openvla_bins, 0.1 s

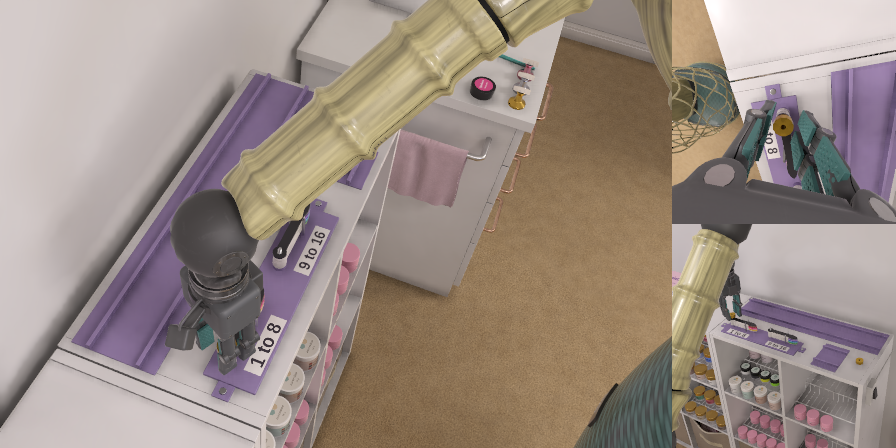R -138 147 877, -8 60 80, -68 -62 40, 33. Camera 862, 9 -60 -79

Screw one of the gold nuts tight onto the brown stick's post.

128 128 128 131 104 96 74
